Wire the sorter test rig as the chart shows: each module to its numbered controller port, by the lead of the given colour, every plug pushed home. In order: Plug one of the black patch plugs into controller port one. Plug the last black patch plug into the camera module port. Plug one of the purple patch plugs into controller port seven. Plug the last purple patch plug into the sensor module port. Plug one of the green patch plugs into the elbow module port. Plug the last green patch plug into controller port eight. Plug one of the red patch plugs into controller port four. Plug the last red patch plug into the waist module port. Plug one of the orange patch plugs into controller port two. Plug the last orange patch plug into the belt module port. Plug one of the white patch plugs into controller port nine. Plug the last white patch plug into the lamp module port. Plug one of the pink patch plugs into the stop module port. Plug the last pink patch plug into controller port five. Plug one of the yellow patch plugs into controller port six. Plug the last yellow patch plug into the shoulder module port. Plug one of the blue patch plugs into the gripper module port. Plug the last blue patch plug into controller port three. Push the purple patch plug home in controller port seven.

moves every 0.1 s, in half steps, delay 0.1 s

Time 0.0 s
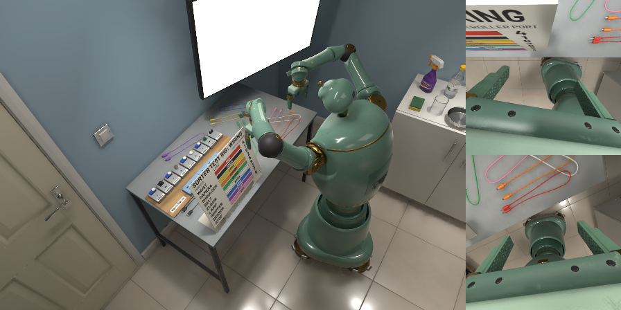C550 R561807590501600501576499565110e626755623 L505802520500600499576500565110e515729450

hold
R501496498 L501496498
R501486498e504486495 L501486498e504488498
R503474497e505472491 L503474497e507472498
R503464497502500501500e508462488 L503464497502500501500e508460499
R503456497e507454485 L503458497e510454501
R501448498e510448482 L501450498e513450501
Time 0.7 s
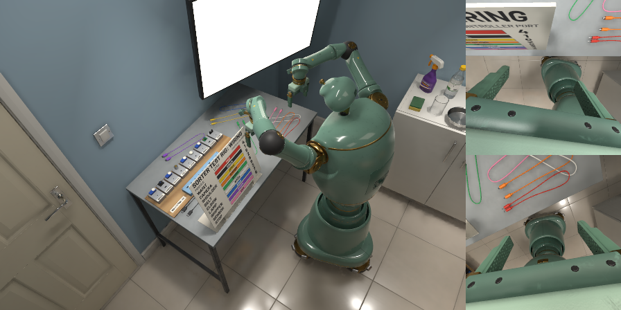C550 R561803590501600501576499565110e627750621 L505798520500600500576500565110e516724450

R501446498e509448481 L501444498e508454499
R500450500e507452485 L501448498e508452499
R501452498e507452485 L501454498e507454501
R502456501e507454485 L500456500e504456501
R500460500e506456487 L500458500e507454504
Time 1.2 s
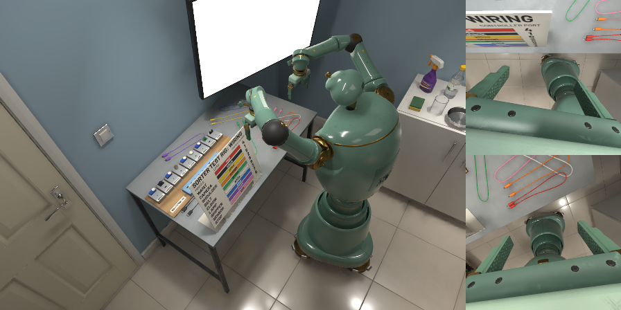C550 R561789590500600501576499565110e629737616 L505783519500600500576500565110e519711450

R500458500e505456488 L500458500e509452502
R501456498e506456487 L500456500e506454502
R501456498e506454487 L501456498e504456501
R500456500e505454488 L501456498e503458500
R500456500e505456488 L500456500e504458501
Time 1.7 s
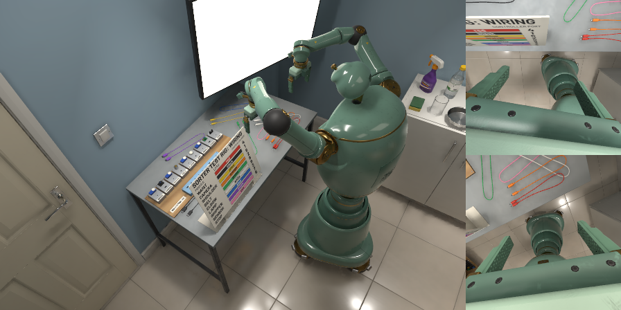C550 R561777590500600501576499565110e630724613 L505772519500600500576500565110e520699451

R500458500e505456488 L500458500e503458503
R500460500e504458490 L502460501e503458503
R500456500e504458490 L502458501e503458503
R500460500e504458490 L500460500e503458503
R500460500e504458490 L500460500e502458501
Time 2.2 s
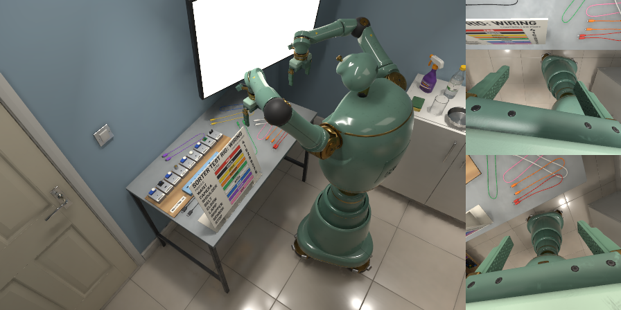C550 R561766590500600501576499565110e631713610 L505760520500600500576500565110e521688451

R500458500e502456491 L500456500e502458501
R502460501e502458491 L500458500e500458503
R502466501e502460494 L500466500e497460503
R500478500e501470496 L500478500e496470505
R499490502 L500488500498500499500
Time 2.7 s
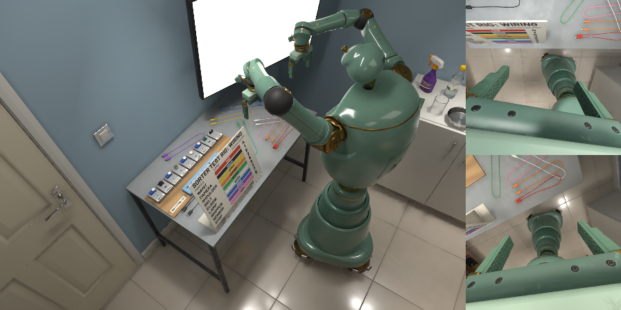C550 R561756590500600501576499565110e632701607 L505750520500600500576500565110e521676452

L500498500
hold
R501496498
hold
hold
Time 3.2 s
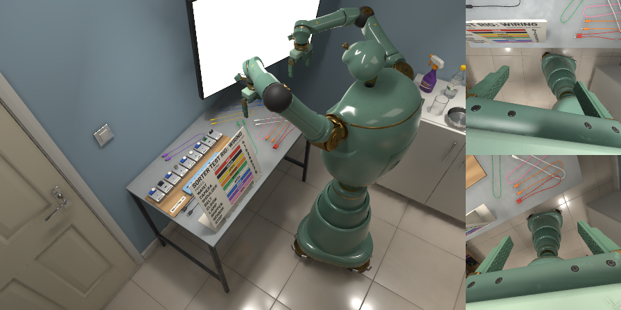C550 R561755590500600501576499565110e632700607 L505749520501600499576500565110e521675452

R501498498498500499500
R501502493494502500500
R500506482489504501500
R501510469483506501500
R501512456479508500500e496516507
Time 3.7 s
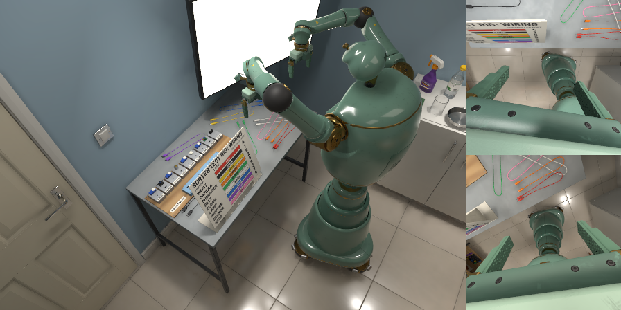C550 R561755588500600497577502564110e632701608 L505749520500600499576500565110e521675452

R502514443470512498500e499520510
R502512433462516498500e498530514
R503508423456518496500e503538518
R507500413448522492500e501548520
R509488407443526490500e507554522
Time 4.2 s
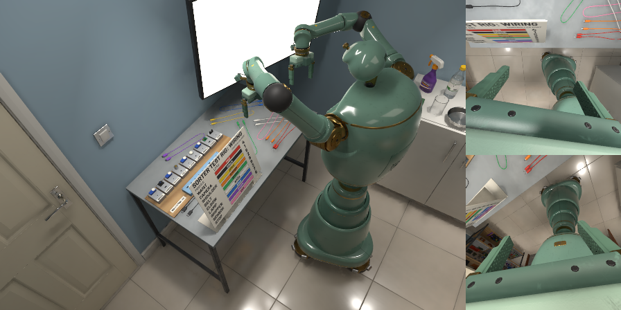C550 R561759573500595468584517552110e631708611 L505749520500600499576500565110e521674452

R510476406437530485500e512560523
R508460409431532479500e511562520
R506442417426536473500e513566519
R498424432421540466500e517566517
R488408453417542462500
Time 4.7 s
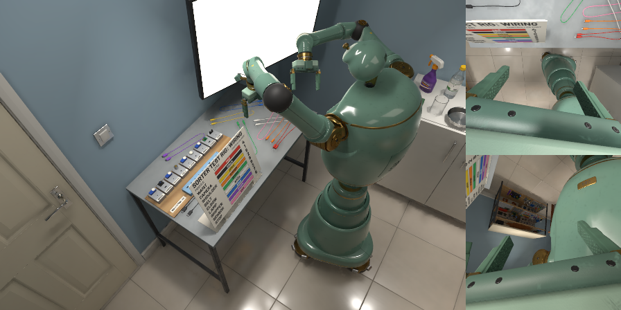C550 R563753551498567426596523518110e633723616 L505749520501600499576500565110e521674452

R475396481415546458500
R457386516412552452500
R437384554410556451500
R426394592412560452500
R421408625413562451500e542528507
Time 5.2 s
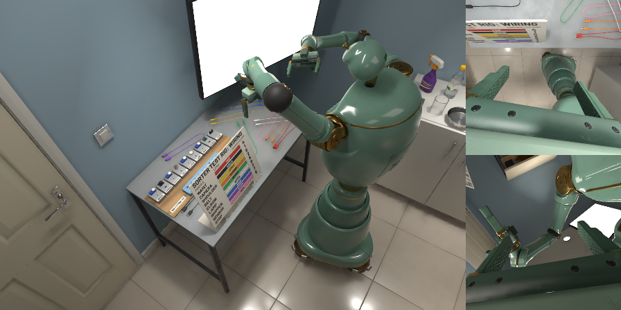C550 R554724547468498405591472470110e640738620 L505749520501600499576500565110e521674452

R424428651414562452500e544518507
R435448672413560454500
R449470689412558455500
R467496697409556455500
R487520698406556458500
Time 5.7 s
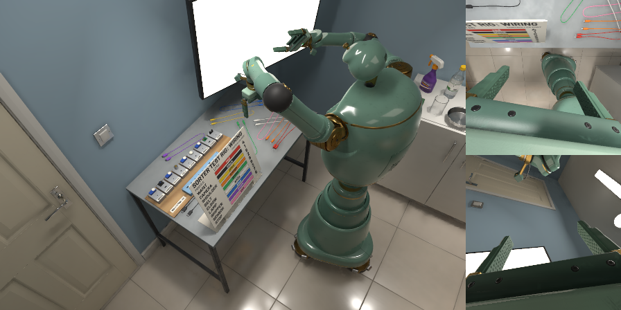C550 R535707587418467454547415477110e651743621 L505749520501600499576500565110e521674452

R508542689405554460500
R528562678405552463500
R547580663407550464500
R562592642410550467500e537512497
R576598619413550469500e532514496
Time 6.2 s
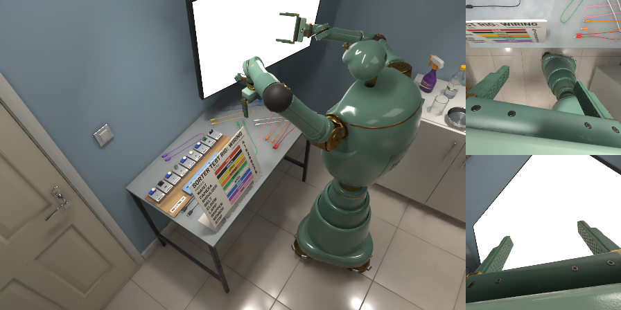C550 R538719635402491519516412544110e661745621 L505749520501600499576500565110e521674452

R586604596417548470500e532510496
R592600574423546473500e532504496
R597594553430544474500e531504495
R599586536436542473500e528500495
R601578521440538474500e528498495
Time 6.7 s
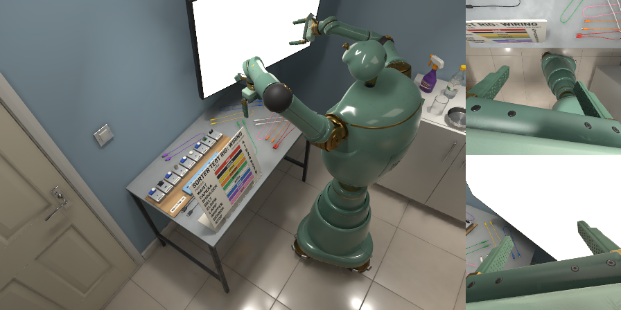C550 R560746659421541546527457586110e671748620 L505749520500600499576500565110e521674452

R597568510447536475500e525500495
R594558502454534476500e522498496
R588548497460530476500e520498496
R580538493466526478500e517498496
R573530489470522479500e517498496
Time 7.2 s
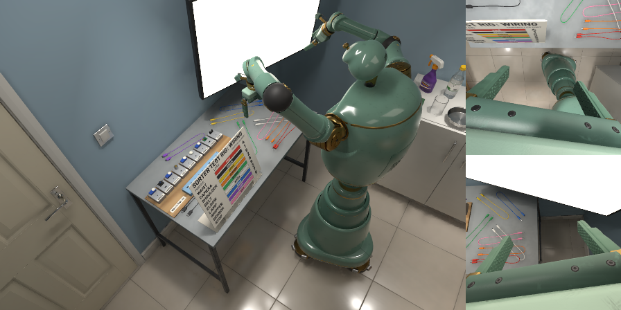C550 R585763662447575539549489586110e678748619 L505749520501600499576500565110e521674452

R565524490475518483500e514498496
R556518490479516484500e514498496
R549512492483514486500e510498498
R538508493486510488500e507498498
R528506495491508492500e504498498
